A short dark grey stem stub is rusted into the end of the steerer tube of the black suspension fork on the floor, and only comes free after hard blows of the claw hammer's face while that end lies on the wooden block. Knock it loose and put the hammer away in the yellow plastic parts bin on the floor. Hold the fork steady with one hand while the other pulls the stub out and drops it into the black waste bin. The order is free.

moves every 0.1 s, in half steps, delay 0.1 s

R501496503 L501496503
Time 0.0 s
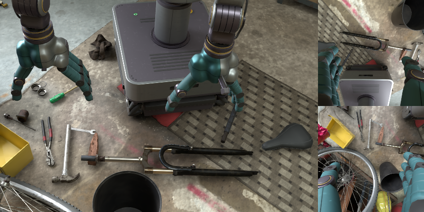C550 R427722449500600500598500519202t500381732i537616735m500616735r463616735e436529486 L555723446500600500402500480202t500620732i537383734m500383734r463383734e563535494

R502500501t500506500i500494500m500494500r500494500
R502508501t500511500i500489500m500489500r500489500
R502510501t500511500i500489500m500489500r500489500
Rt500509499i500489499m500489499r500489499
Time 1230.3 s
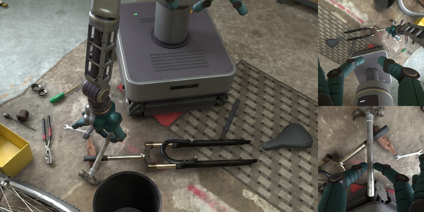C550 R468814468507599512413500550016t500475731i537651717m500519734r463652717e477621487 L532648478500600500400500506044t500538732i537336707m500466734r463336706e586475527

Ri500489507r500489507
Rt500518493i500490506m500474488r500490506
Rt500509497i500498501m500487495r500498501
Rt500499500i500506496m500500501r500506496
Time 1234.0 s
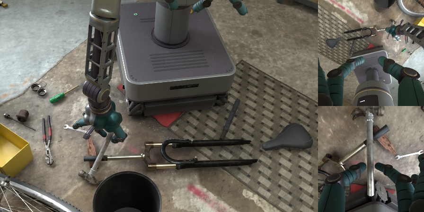C550 R468814469507599512413500550027t500470731i537654715m500526734r463653716e478621487 L532648478500600500400500506044t500538732i537336707m500466734r463336706e586475527

Rt500501501i500508493m500498501r500509492
R501498503t500504500m500495500
Rt500505500m500494500r500502498
Rt500505500m500494500
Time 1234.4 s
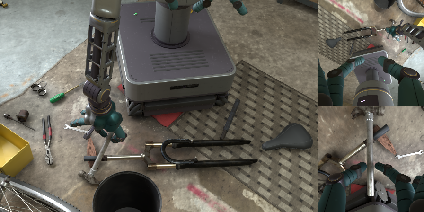C550 R469814469507599512413500550023t500472732i537663707m500523735r463659712e478622487 L532648478500600500400500506044t500538732i537336707m500466734r463336706e586475527

Rt500499500m500494500
Rt500504498i500500501m500493497r500504496
Rt500511496i500493506m500483493r500499500
Rt500519493i500490508m500475488r500494505
Rt500520492i500490508m500473487r500491507
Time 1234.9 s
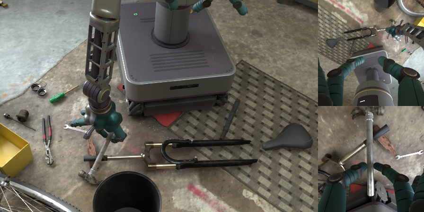C550 R469815469507599512413500550018t500473732i537663708m500519735r463658712e478622487 L532648478500600500400500506044t500538732i537336707m500466734r463336706e586475527

Rt500520492i500490508m500472487r500492506
Ri500490507r500494504
Ri500489507r500497502
Ri500489507
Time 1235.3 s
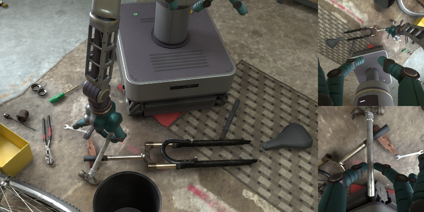C550 R469815469507599512413500550016t500475731i537650718m500519734r463643724e477622487 L532648478500600500400500506044t500538732i537336707m500466734r463336706e586475527

Ri500489507r500502499
R500492500i500489506
R497488497i500489506
R495482491503500499500i500490505
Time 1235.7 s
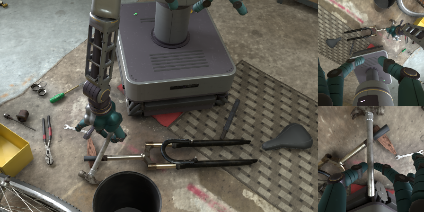C550 R469815469507599512413500550016t500475731i537636727m500519734r463641725e477622487 L532648478500600500400500506044t500538732i537336707m500466734r463336706e586475527

R493478486505500498500i500492504
R487470479508500497500
R483464473509500495500
R479460466509500495500
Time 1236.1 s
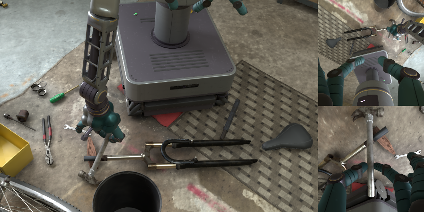C550 R467811466509598515413500550016t500475731i537626732m500519734r463642724e477620486 L532648478500600500400500506044t500538732i537336707m500466734r463336706e586475527

R477458462509500495500
R474458457506500496500
R472460456505500498500
R474464457
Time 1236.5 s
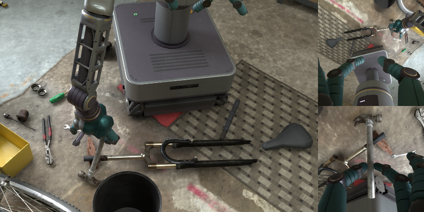C550 R463803459512597521413500550016t500475731i537625732m500519734r463642724e474620486 L532648478500600500400500506044t500538732i537336707m500466734r463336706e586475527

R478470459497500501500
R479476466495500502500
R484480472
R490486483
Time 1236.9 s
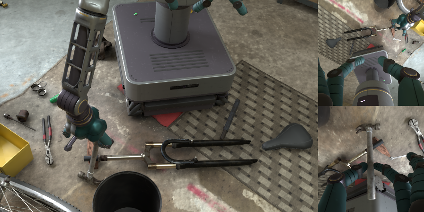C550 R458798451513597522413500550016t500475731i537625732m500519734r463642724e472620487 L532648478500600500400500506044t500538732i537336707m500466734r463336706e586475527

R497490492
hold
hold
R495490491497500501500
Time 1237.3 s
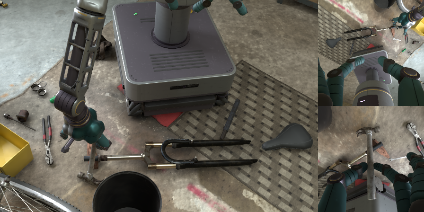C550 R457797448513597521413500550016t500475731i537625732m500519734r463642724e471620487 L532648478500600500400500506044t500538732i537336707m500466734r463336706e586475527

R490486483497500503500
R483482473494498504500
R484480472494498504500
R481478468494500504500
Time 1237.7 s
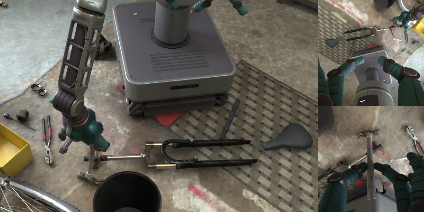C550 R455796445511597520413500550016t500475731i537625732m500519734r463642724e471619486 L532648478500600500400500506044t500538732i537336707m500466734r463336706e586475527

R479474466
R482470469497500501500
R486462475
R495450485500502500500
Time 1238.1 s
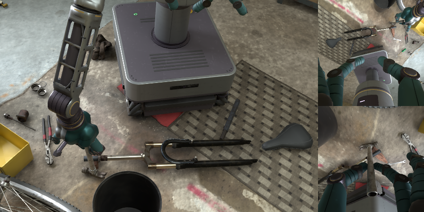C550 R451792439510598518413500550015t500475731i537625732m500519734r463642724e470618486 L532648478500600500400500506044t500538732i537336707m500466734r463336706e586475527

R499436493503502497500
R503424499506502496500
R503420503509504495500
R508420507511508494500
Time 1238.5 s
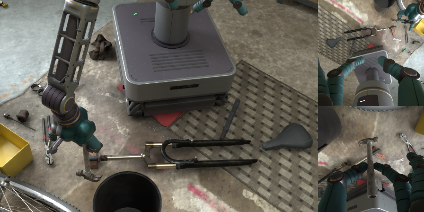C550 R450782436511598518414500551015t500475731i537625732m500519734r463642724e469607481 L532648478500600500400500506044t500538732i537336707m500466734r463336706e586475527

R510424513514510493500
R517426516513514490500
R522428520513516488500
R524430525514520486500
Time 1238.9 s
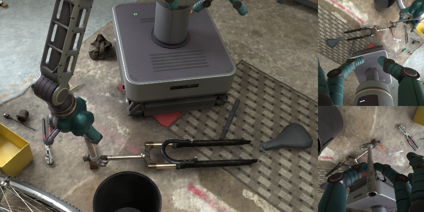C550 R453768438517596523418501557015t500475731i537625732m500519734r463642724e469594476 L532648478500600500400500506044t500538732i537336707m500466734r463336706e586475527

R528432527516522487500
R530434527516522487500
R532434528514520486500
R529434529515520485500
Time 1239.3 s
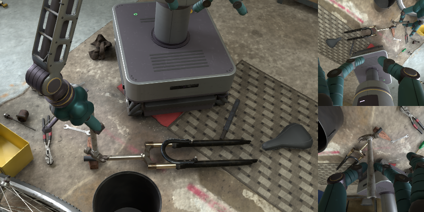C550 R458755443528592528427501568015t500475731i537625732m500519734r463642724e466583474 L532648478500600500400500506044t500538732i537336707m500466734r463336706e586475527

R531434530515520485500e478482500
R532436528514520482500e478486502
R534436527514520482500e475482503
R534438529512520481500
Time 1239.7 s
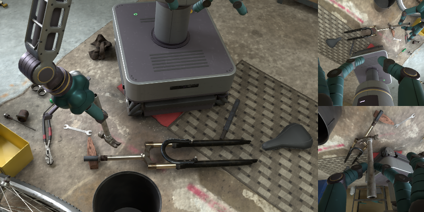C550 R465743449540586530438502578015t500475731i537625732m500519734r463642724e462574474 L532648478500600500400500506044t500538732i537336707m500466734r463336706e586475526

R538438529513518479500
R536438528514518477500
R538442529514516477500
R540442529512516477500
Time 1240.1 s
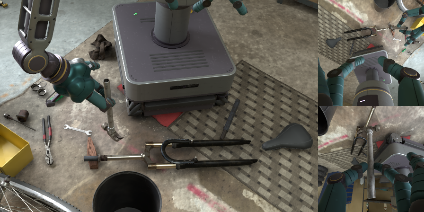C550 R472732454554578530449502586015t500475731i537625732m500519734r463642724e457567475 L532648478500600500400500506044t500538732i537336707m500466734r463336706e586475527

R542442530510516476500
R540442529510518476500
R540442529512518477500
R541444527512516477500
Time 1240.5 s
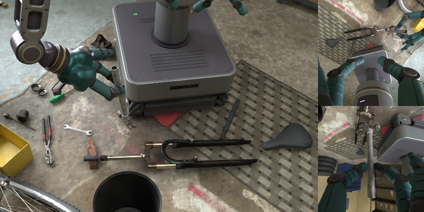C550 R481721460568568527460503592015t500475731i537625732m500519734r463642724e450561477 L532648478500600500400500506044t500538732i537336707m500466734r463336706e586475527

R542446528511514474500
R543450526509514473500
R543452526509512473500
R548454526510512471500
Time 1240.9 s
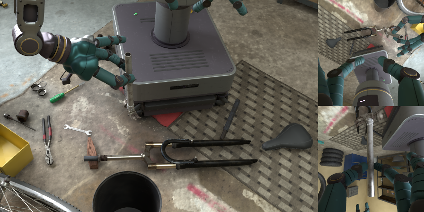C550 R489711465580555523471502596015t500475731i537625732m500519734r463642724e444559479 L532648478500600500400500506044t500538732i537336707m500466734r463336706e586475527

R547456523508510471500
R548460524508510471500
R548460524506510470500
R552462521506510470500
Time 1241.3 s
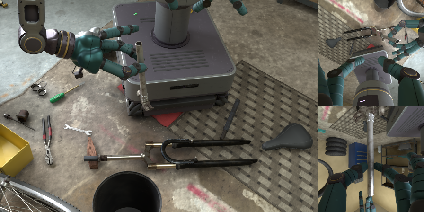C550 R499703469590539519479501598015t500475731i537625732m500519734r463642724e438562481 L532648478500600500400500506044t500538732i537336707m500466734r463336706e586475527

R550464520506508470500
R552466521506506470500
R550468520504508469500
R546468519503508471500
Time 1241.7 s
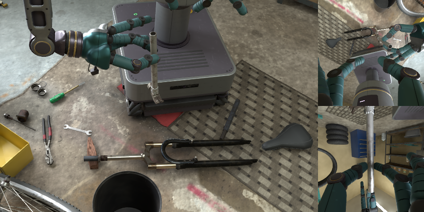C550 R510696473597520515485500599015t500476731i537625732m500519734r463642724e434569484 L532648478500600500400500506044t500538732i537336707m500466734r463336706e586475527

R542472519504506476500e497552507
R531478513503504482500
R524484510501504487500
R511488505501502492500
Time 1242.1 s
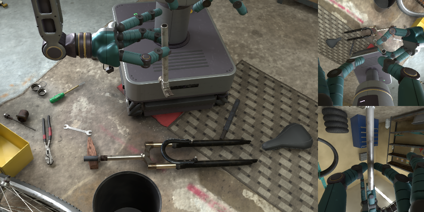C550 R518691476599504511489500599015t500476731i537625732m500519734r463642724e433577485 L532648478500600500400500506044t500538732i537336707m500466734r463336706e586475527

hold
hold
hold
hold
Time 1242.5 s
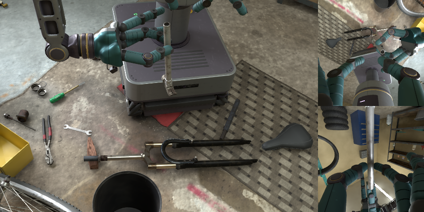C550 R519690477600500510490500600015t500476731i537625732m500519734r463642724e433579486 L532648478500600500400500506044t500538732i537336707m500466734r463336706e586475527

hold
hold
R503496503
hold
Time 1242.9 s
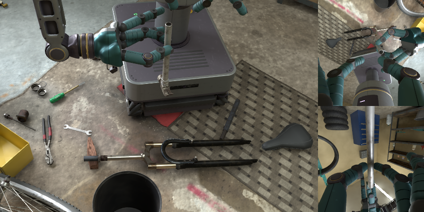C550 R519690477600500510490500600015t500476731i537625732m500519734r463642724e433579486 L532648478500600500400500506044t500538732i537336707m500466734r463336706e586475526

hold
hold
R501492503500500504500 L490500503
R501490503498500510500 L480504501t500497499i500501501m500504499r500503503
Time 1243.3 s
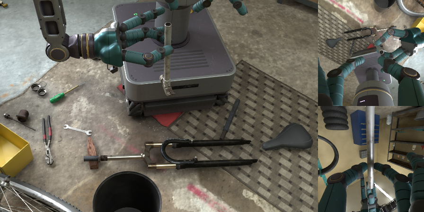C550 R519690477600500510490500600015t500476731i537625732m500519734r463642724e433579486 L532648478500600500400500506044t500538732i537336707m500466734r463336706e586475526

R499490502498500514500 L471510501t500499500i500500499m500501500r500499500
R499492502499500513500 L470516500t500498499i500501501m500503499r500502502
R500492500499500508500 L471524501t500500501i500499499m500499501r500499499
L478532502i500495495
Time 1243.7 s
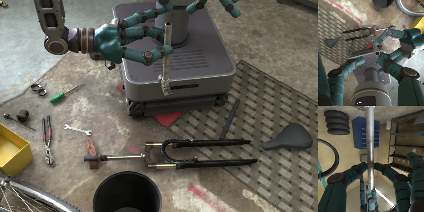C550 R519690477599508509491500600015t500476731i537625732m500519734r463642724e433572485 L527651478500600500400500506041t500536731i537339710m500467734r463336707e582478524

R501494503500498500500 L487540499i500497497r500495495
L494546500i500497497e471530475
L497550501i500496496e471532475
L498548504r500495495e474532479
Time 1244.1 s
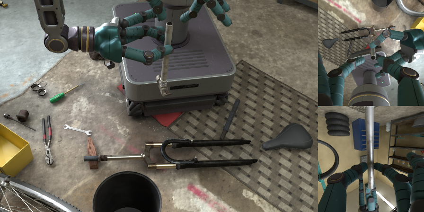C550 R519690477599510510490500600015t500476731i537625732m500519734r463642724e433570484 L523659477500600501400500506042t500536732i537339709m500466735r463339710e576483519

L503542503r500494495e478530480
R502494501 L501532503
L501520503r500496496
L501510503r500500499
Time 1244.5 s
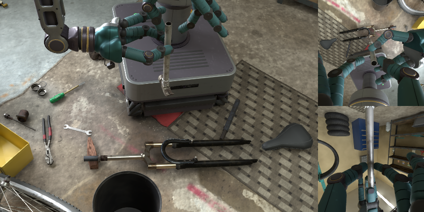C550 R519689477599510510490500600015t500476731i537625732m500519734r463642724e433570484 L523669478500600501400500506042t500536732i537339710m500466735r463336707e572488516

L502502501
hold
Lr500499500
hold
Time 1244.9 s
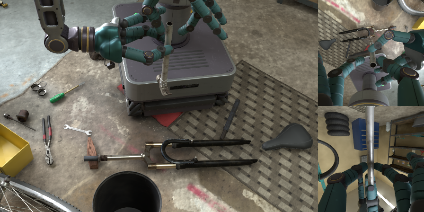C550 R519689477599510510490500600015t500476731i537625732m500519734r463642724e433570484 L523671477500600500400500506042t500536732i537339710m500466735r463336706e571489515

hold
Lt500494500i500497497m500506500
hold
Lt500494500m500506500
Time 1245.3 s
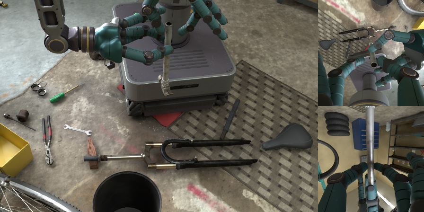C550 R519689477599510510490500600015t500476731i537625732m500519734r463642724e433570484 L523671477500600500400500506040t500536732i537339710m500467735r463335706e571489515

Lt500494500m500506500
Lt500494500m500506500
Lt500499500m500506500
Lm500506500
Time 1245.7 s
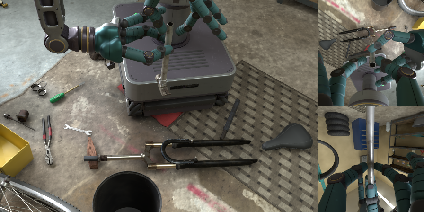C550 R519689477599510510490500600015t500476731i537625732m500519734r463642724e434570484 L523671477500600500400500506026t500529732i537340711m500475735r463335706e571489515

Lm500506500
Lm500506500
Lt500500499m500506499
Lm500506499
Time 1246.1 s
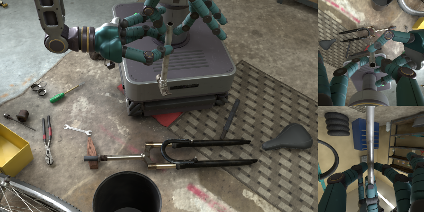C550 R519689477599510510490500600015t500476731i537625732m500519734r463642724e434570484 L523671477500600500400500506020t500530733i537340711m500482735r463335706e571489515

Lt500494498i500496496m500506497r500501501
Lt500486495i500501500m500515493r500505504
Lt500479493i500505504m500524488r500510508
Lt500479492i500508507m500527487r500511509
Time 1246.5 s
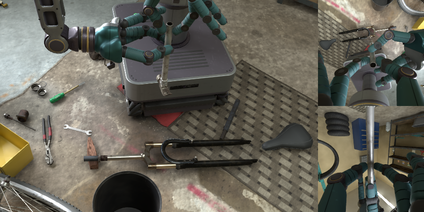C550 R519689477599510510490500600015t500476731i537625732m500519734r463642724e434570484 L523671477500600500400500506016t500529732i537342712m500485734r463337708e571489515

L501496503i500507505r500510508
Lt500481493i500506504r500510507
L501496503500498500500i500506504r500511507
Li500508505r500511507
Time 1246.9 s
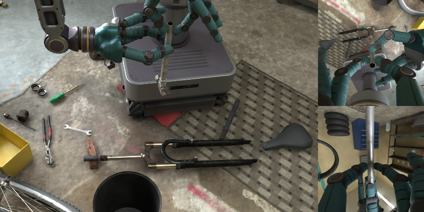C550 R519689477599510510490500600015t500476731i537625732m500519734r463642724e434570484 L523671477500600500400500506014t500527731i537353721m500485734r463350718e571489515

Li500508505r500511507
Lt500486495i500504503m500521491r500507504
Lt500495498i500498499m500507497r500498499
Lt500501500i500495497m500499500r500493495
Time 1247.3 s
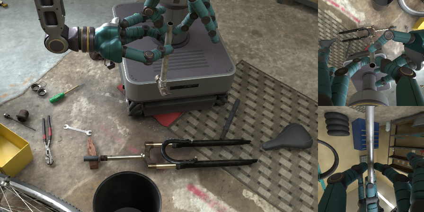C550 R519689477599510510490500600015t500476731i537625732m500519734r463642724e434570484 L523671477500600500400500506014t500527731i537361726m500485734r463363726e571489515

Lt500501500i500496497m500499500
Lt500502500m500499500
Lt500502500m500498500
Lt500505500i500496497m500494500r500496498
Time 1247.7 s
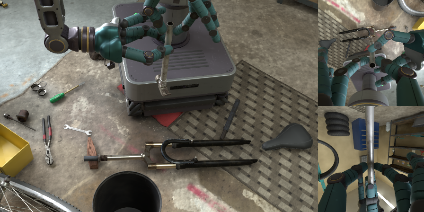C550 R519689477599510510490500600015t500476731i537625732m500519734r463642724e434570484 L523671477500600500400500506019t500530732i537357723m500483735r463357722e571489515

Lt500505500i500488491m500490500r500488492
Li500485488m500492500r500486490
Lt500501500i500486489r500486490
Lt500498500i500490492r500491492
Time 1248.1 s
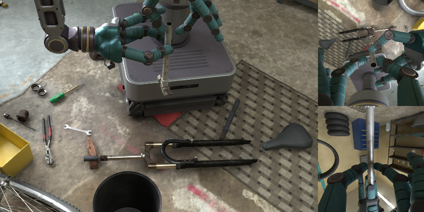C550 R519689477599510510490500600015t500476731i537625732m500519734r463642724e433570484 L523671477500600500400500506032t500535732i537347716m500475734r463347715e571489515

L501496509t500496500i500494495r500494495
L499496513t500497500i500497497m500503500r500496497
Lt500495500m500505500
Lt500495500
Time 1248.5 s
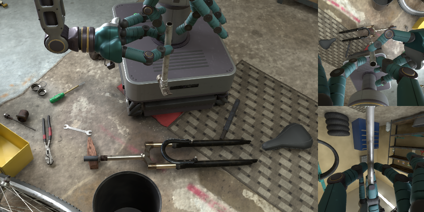C550 R519689477599510510490500600015t500476731i537625732m500519734r463642724e433570484 L523671479500600500400500506030t500532732i537338709m500473735r463336707e571489516

Lt500495500m500505500
Lt500501500m500505500
L501498503t500502500m500505500
Lm500505500
